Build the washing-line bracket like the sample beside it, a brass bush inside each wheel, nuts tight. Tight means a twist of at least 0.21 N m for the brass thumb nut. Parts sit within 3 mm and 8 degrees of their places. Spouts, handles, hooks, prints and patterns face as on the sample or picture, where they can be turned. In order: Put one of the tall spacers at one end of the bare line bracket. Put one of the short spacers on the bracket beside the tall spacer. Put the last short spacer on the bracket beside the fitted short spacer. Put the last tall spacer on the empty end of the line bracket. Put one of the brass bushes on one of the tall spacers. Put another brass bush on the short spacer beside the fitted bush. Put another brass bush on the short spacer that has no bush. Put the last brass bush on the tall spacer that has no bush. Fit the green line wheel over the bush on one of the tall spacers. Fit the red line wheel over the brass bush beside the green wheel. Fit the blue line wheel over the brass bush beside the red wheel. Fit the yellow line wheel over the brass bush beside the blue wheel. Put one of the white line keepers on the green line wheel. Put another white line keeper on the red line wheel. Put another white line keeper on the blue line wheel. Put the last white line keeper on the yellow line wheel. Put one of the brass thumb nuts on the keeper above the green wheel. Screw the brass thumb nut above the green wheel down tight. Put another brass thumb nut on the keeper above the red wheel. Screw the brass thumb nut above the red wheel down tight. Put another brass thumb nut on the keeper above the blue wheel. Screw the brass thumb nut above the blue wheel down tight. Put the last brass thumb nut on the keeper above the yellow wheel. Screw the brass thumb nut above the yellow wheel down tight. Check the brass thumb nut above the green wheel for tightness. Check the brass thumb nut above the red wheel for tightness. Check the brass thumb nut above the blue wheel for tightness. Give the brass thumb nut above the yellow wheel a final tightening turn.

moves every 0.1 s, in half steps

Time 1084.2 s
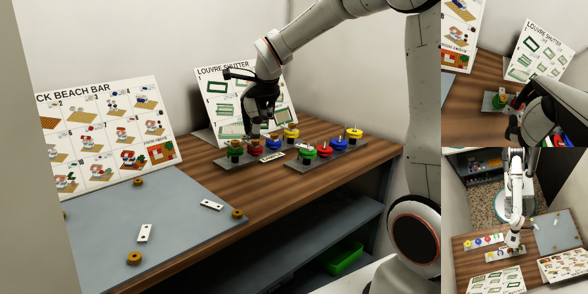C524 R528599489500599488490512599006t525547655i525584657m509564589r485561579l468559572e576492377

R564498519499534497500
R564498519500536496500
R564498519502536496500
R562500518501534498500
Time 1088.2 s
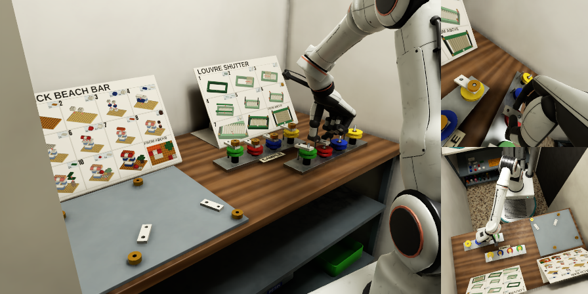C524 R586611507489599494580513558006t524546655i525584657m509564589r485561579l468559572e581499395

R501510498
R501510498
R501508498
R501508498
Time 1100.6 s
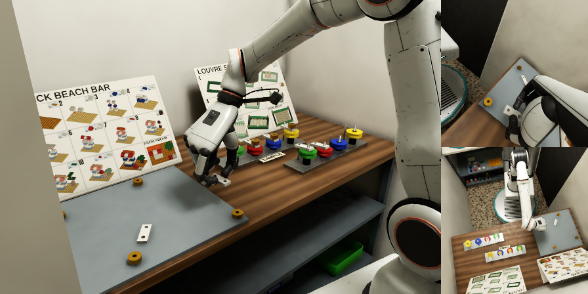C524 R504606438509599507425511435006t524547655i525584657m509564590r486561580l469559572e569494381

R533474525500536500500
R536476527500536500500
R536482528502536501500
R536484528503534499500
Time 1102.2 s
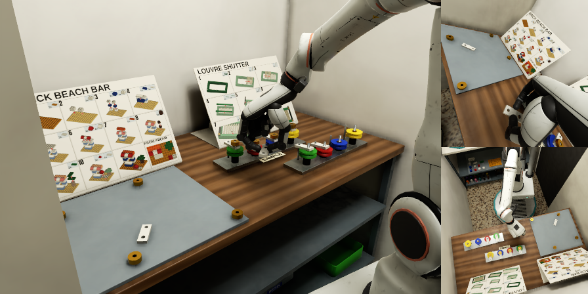C524 R535599465510599495408512537006t524547655i525584657m509564590r486561580l469559572e583489368

R537498529503534499500
R537498529500536500500
R537498531500536500500
R537498531503534499500
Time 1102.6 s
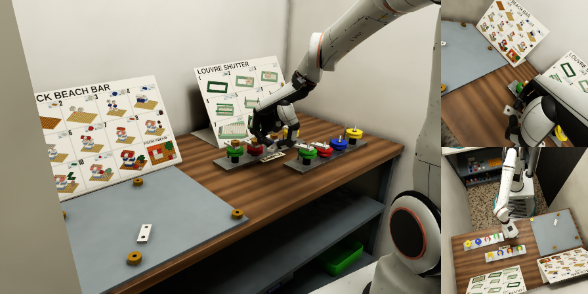C524 R543599471508599492422512561006t524547655i525584657m509564590r486561580l469559572e584489368

R537500529503534499500
R536498528503536499500
R536498528501536498500
R537498529501534498500
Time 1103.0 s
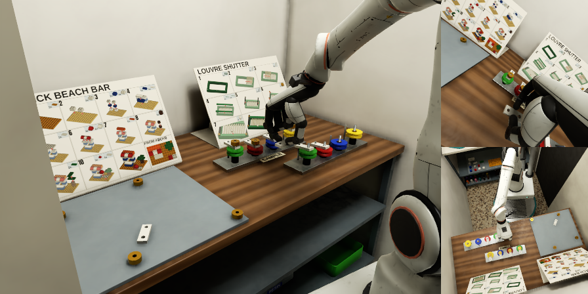C524 R551599478506599490441512580006t524547655i525584657m509564590r486561580l469559572e584489367

R537498529503534499500
R537498529503534499500
R537498529501536498500
R537498529501536498500
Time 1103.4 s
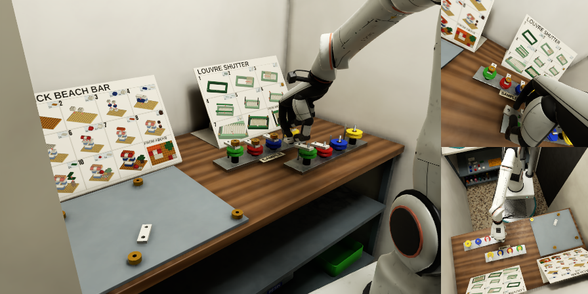C524 R559599485503599488465512593006t524547655i525584657m509564590r486561580l469559572e585489369

R537498529502536496500
R537500529502534496500
R535500530501534498500
R537498529501534498500
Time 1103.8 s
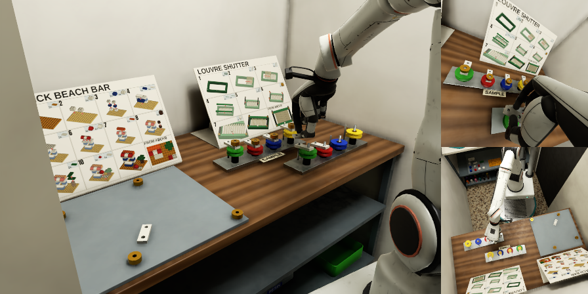C524 R567599491500599488491512599006t524547655i525584657m509564590r486561580l469559572e585490372

R537498529501534498500
R537500529501536498500
R537498529501536498500
R536498528502536496500
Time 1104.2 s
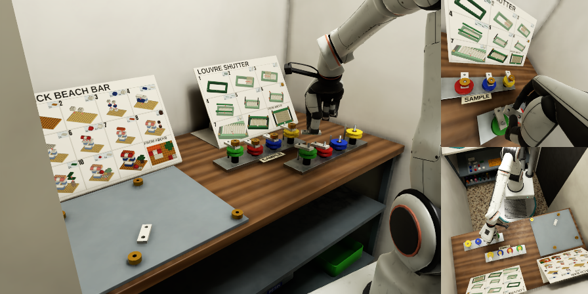C524 R575599498496599488519512598006t524547655i525584657m509564590r486561580l469559572e585491376

R537498529502536496500
R537500529501534498500
R537500529499534497500
R536498527499534497500
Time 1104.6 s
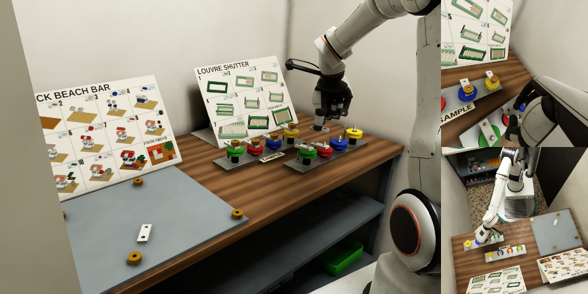C524 R583599505494599489544512589006t524547655i525584657m509564590r486561580l469559572e584493382

R536498528501536498500
R536498528501536498500
R536500528499536497500
R538500527501536498500
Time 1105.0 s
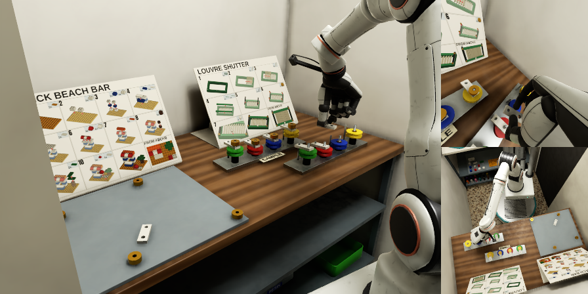C524 R591599512491599491567512573006t524547655i525584657m509564590r486561580l469559572e584496390

R538500527501534498500
R537502529501532498500
R539516532499524497500
R539530530499512497500
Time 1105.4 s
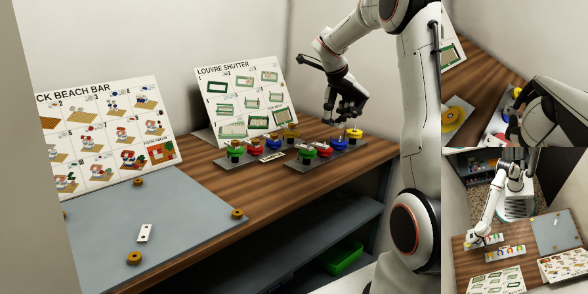C524 R600602519491599493581512558006t524547655i525584657m509564590r486561580l469559572e585501400

R528536521500504500500
R514530508
R504516502
hold
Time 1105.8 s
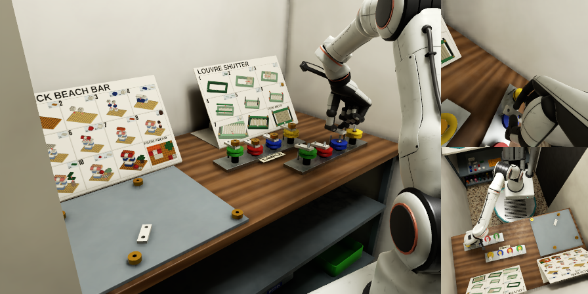C524 R602607521490599493581512557006t524547655i525584657m509564590r486561580l469559572e586505404

hold
R499498497
Rt500506498
hold
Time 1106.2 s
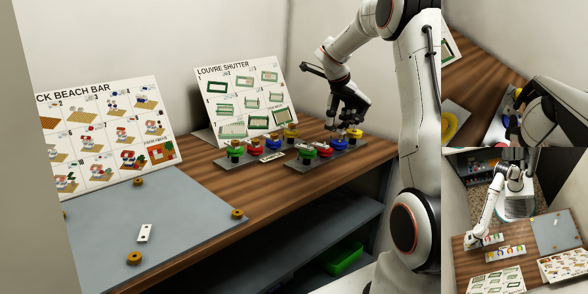C524 R602607521490599493581512557006t524547655i525584657m509564590r486561580l469559572e586505404

R499498497
hold
hold
R499496497
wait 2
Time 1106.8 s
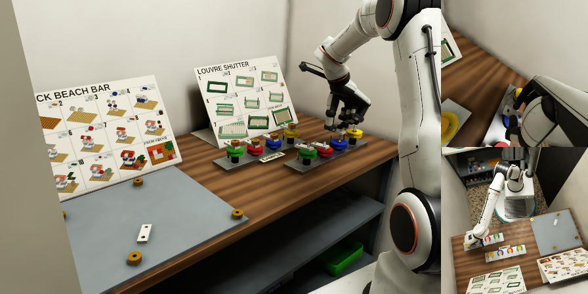C524 R602607521490599493581512557006t524546655i525584657m509564590r486561580l469559572e586505404

R501500498502502501500
R501504498503502503500
R502506496504502506500
R502504496
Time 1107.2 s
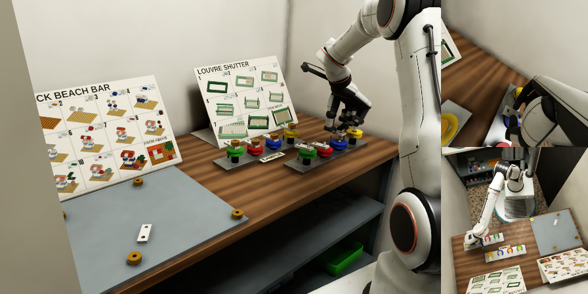C524 R602608521487599495582513556006t524546655i525584657m509564590r486561580l469559572e586504404

R499502497
R498502499
R499504497
R499504497
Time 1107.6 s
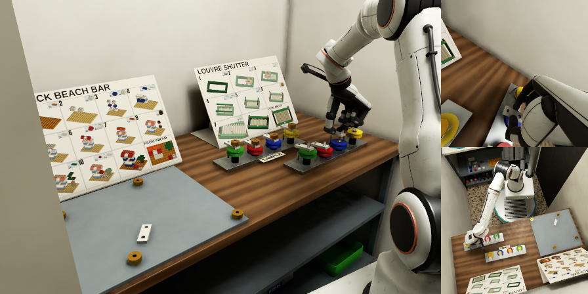C524 R602610521487599495582513556006t524546655i525583657m509564590r486561580l469559572e586504404

R499506497
R501508498
R501508498
R501508498
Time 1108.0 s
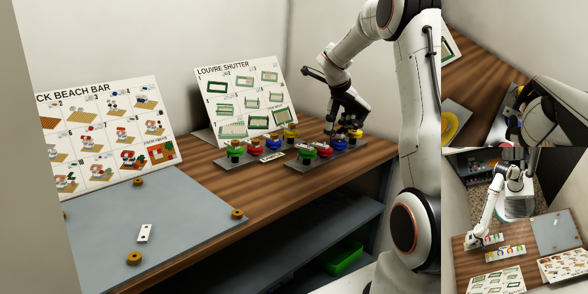C524 R602612521487599495582513556006t524546655i525583657m509564590r486561580l469559572e586505405

R499508497
R499510497
R499508497
R501506498
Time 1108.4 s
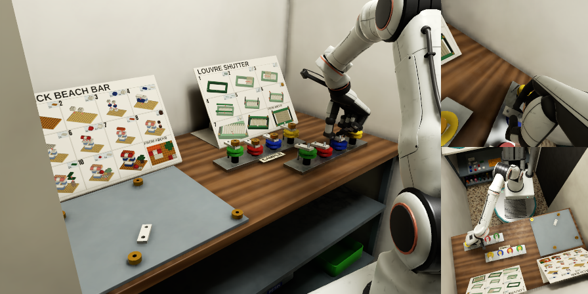C524 R602614521487599495582513556006t524546655i525583657m509564590r486561580l469559572e586505405

R501504498
hold
hold
hold
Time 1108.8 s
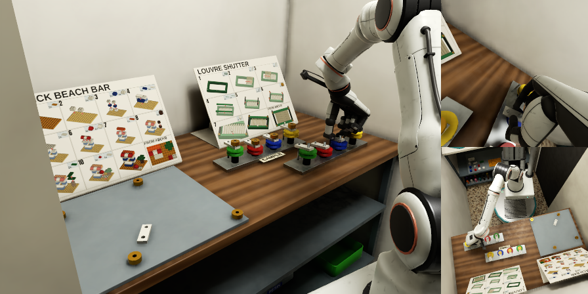C524 R602615521487599495582513556006t524546655i525583657m509564590r486561580l469559572e587506406

Rt501504499i501497499
Rt499500500i500499500
Rt500499500i500501500
Rt500498500i500502500
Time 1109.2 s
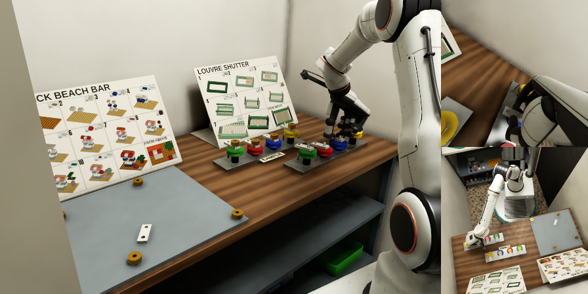C524 R602614521487599495582513556007t523546655i525584657m509564590r486561580l469559572e586505406

Rt500497500i499503500
Rt501495500i499507500m500498506r500498506l500499502
Rt501497499m500498510r500498505l501497508
Rt501499499m500498511r500496506l501498505
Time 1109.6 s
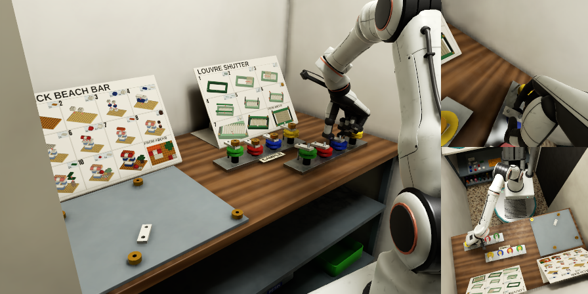C524 R602614521487599495582513556013t524542655i525590657m509562597r486559585l469557577e586505406

Ri500502500m500500509r500499507l502497505
Rm500499504r500499506l501498504
Rm500500503r500501505
Rm500501502r500500503l500500503
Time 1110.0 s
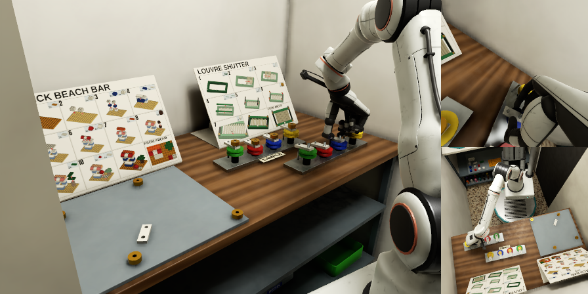C524 R602614521488599495582513556012t524542654i525590656m509561604r486557592l470555582e586505406

Rr500500503
Ri499502500l500501502
hold
R501490498
R501474498
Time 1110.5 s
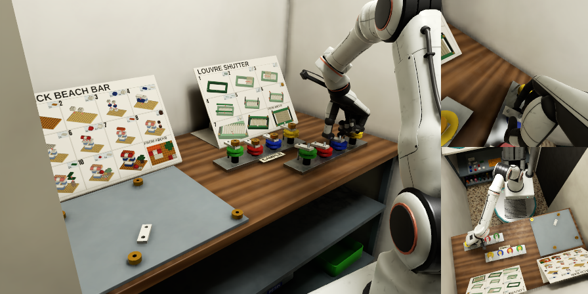C524 R602614521488599495582513556013t524542654i524591656m509562605r486557594l470555584e586505405

R496450494t500499500
R488428488500502500500
R466430472500504500500
R441456450498508499500
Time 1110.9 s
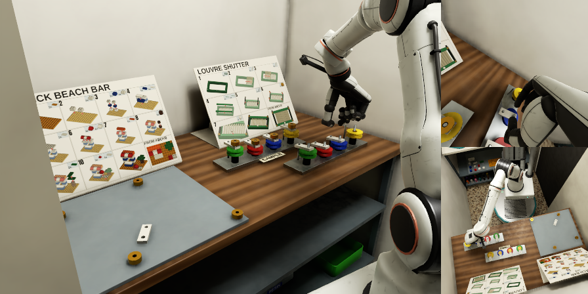C524 R599601518487599496583513555014t524541654i524592656m509562605r486557594l470555584e585501399

R424482434498510499500
R419494430498510499500
R417498429497510501500
R415500429497512501500
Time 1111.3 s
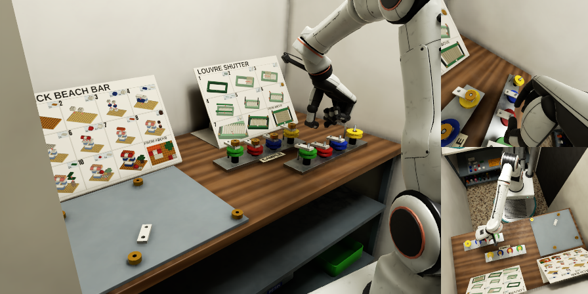C524 R582599504488599497587512548015t524541654i524592656m509562605r486557594l470556584e580496389

R417500429497512501500
R419502430497510501500
R419502430497510501500
R417502429496510500500
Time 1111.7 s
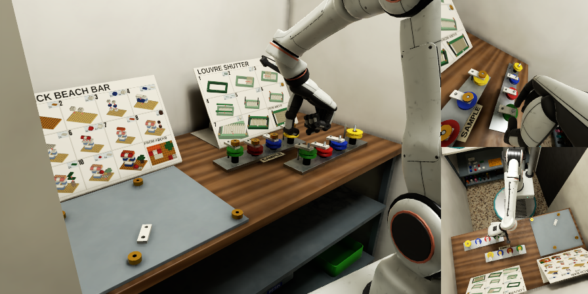C524 R564599489488599499591512540015t524541654i524592656m509562605r486557594l470556584e576493381

R417500429496510500500
R417502429497510503500
R419500430497512503500
R419500430497512501500
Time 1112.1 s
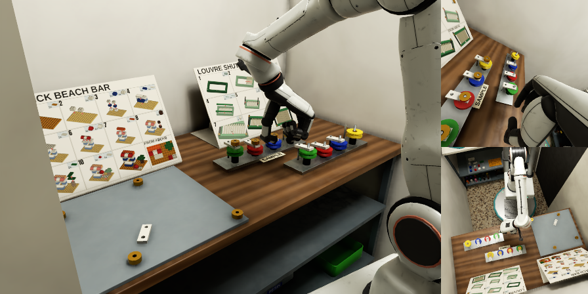C524 R546599474488599499594512532015t524541654i524592656m509562605r486557594l470556584e573492376

R418500432497510501500
R418502432497510503500
R419502430495510502500
R417502429496510500500
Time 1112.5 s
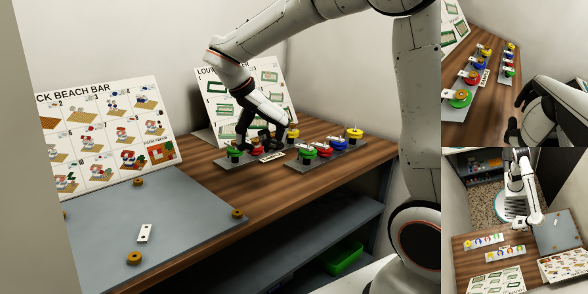C524 R528599460488599499596512525015t524541654i524592656m509562605r486557594l470556584e568493374

R417500429497510501500
R419500430497512503500
R419500430497512503500
R418500432497510501500
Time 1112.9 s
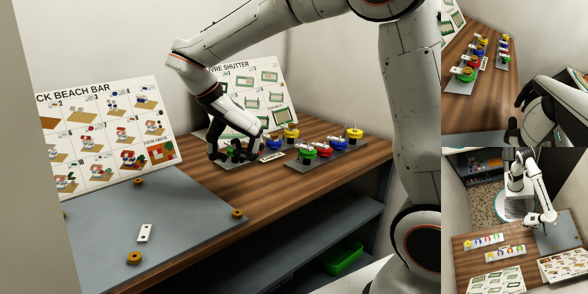C524 R510598445488599500598512516015t524541654i524592656m509562605r486557594l470556584e561494373

R419502430497510501500
R421502431497510503500
R419502430497510503500
R419504430497510501500
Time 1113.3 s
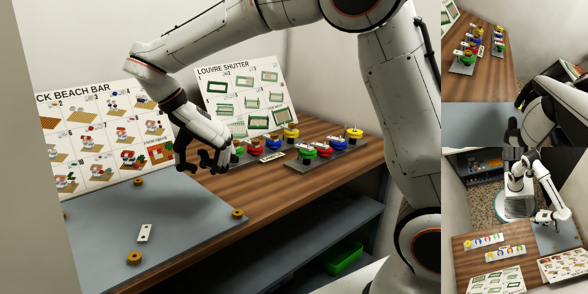C524 R492599430489599500599511508015t524541654i524592656m509562605r486557594l470556584e551498373

R420508433497510501500
R422514434498512504500
R422524434498512504500
R426536435497510503500
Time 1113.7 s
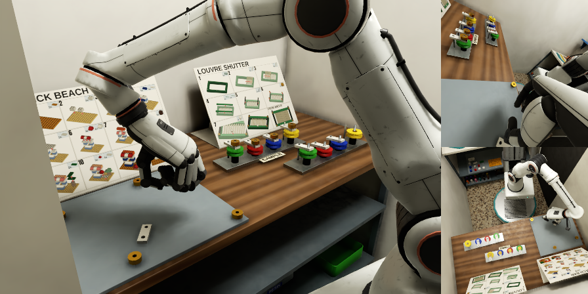C524 R474602415489599501599511499015t524541654i524592656m509562605r486557594l470556584e540504372

R436552446497508501500
R453566458499506502500
R469568471498504504500
R486552487
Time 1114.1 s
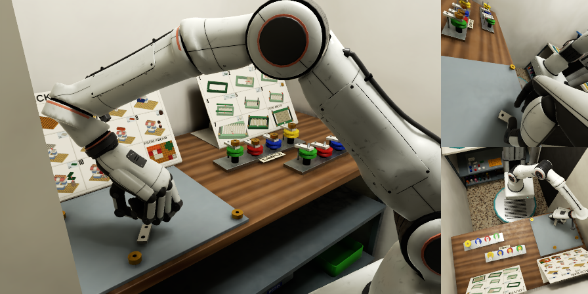C524 R463615406490599501599510494015t524541654i524592656m509562605r486557594l470556584e529512372

R497530497
R503512499
hold
hold
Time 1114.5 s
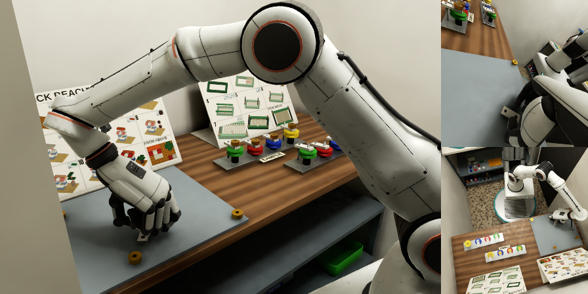C524 R462619405489599501599511494015t524541654i524592656m509562605r486557594l470556584e528513372

hold
hold
R504500502
hold
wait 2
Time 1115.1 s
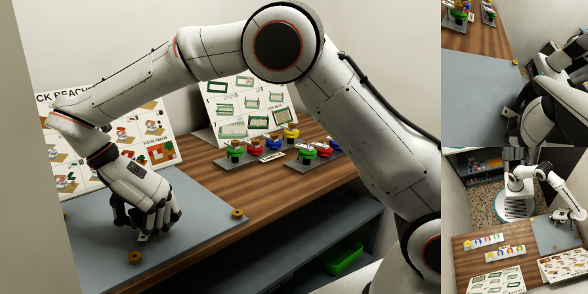C524 R462620405488599501599512494015t524541654i524592656m509562605r486557594l470556584e528513372

R504502502
R504508502
R502512501
R503512499
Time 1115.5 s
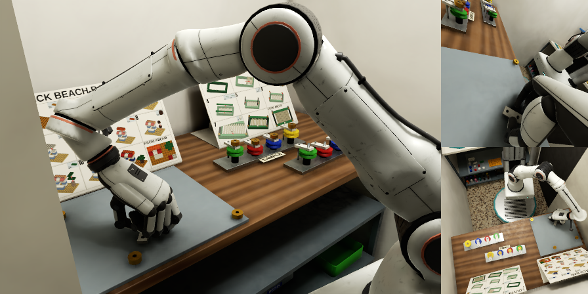C524 R462622406488599501599512494015t524541654i524592656m509562605r486557594l470556584e527514372

R503510499
R503506499
hold
hold
Rt500505500i501495500
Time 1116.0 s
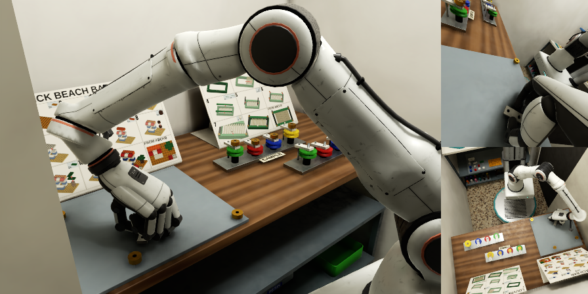C524 R462623406488599501599512494014t524541654i524592656m509562605r486557594l470556584e527514373

hold
hold
Rt500502500i500495500
hold
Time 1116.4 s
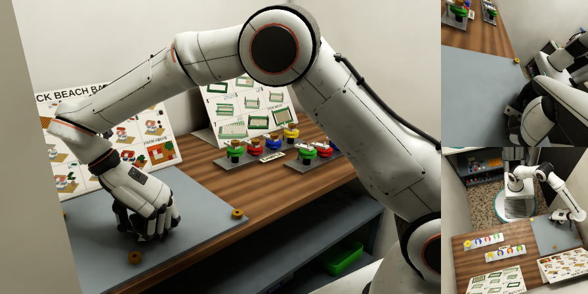C524 R462623406488599501599512494006t524546654i525586656m509562605r486557594l470556584e527514373

Rt500502500i500495500
Rt500498500i500499500
Rt500501499i500498499m500500499r500500499
Rt500503498i500497498m500500496r500500496l501501497
Ri501496499m500500495
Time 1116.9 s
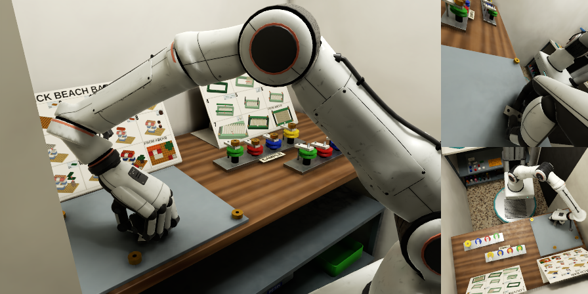C524 R462623406488599501599512494006t524546654i525584656m509562604r486557593l470556584e527514373

Rt501504499i501495498m500500495r500500496l501501496
Rt501505499m500500496r500500496l500500497
Rt501506498i501494497m500500496r500500496l500501497
Rt501507498m500500496r500500496l500501497
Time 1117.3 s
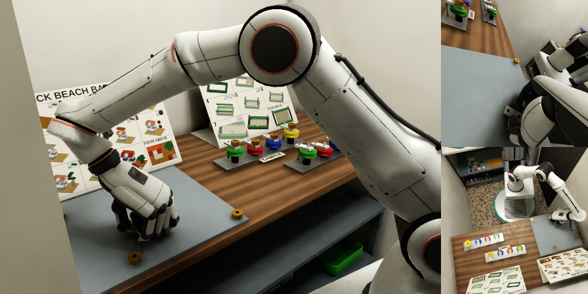C524 R462623406488599501599512494005t525546655i526584657m509562597r486557588l470557579e527514372

Rm500500496r500501496l501501497
R502492501m500500496r500501496l500501497
R502480501m500500496r499501496l500501497
R506458502
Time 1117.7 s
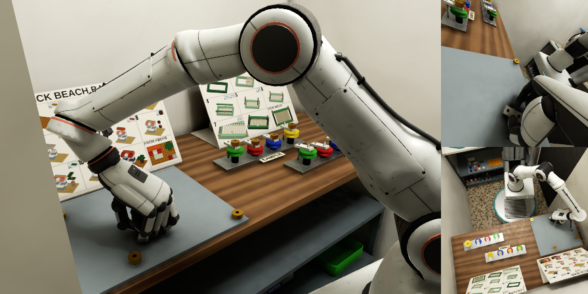C524 R462621406488599501599512494005t525546655i526584657m509562592r486558583l469558575e527513372

R512434507t500507497m500501497r499501497l500501497
R528422521500496500500
R550426537500492500500m500502498r500502499
R566440550501490498500
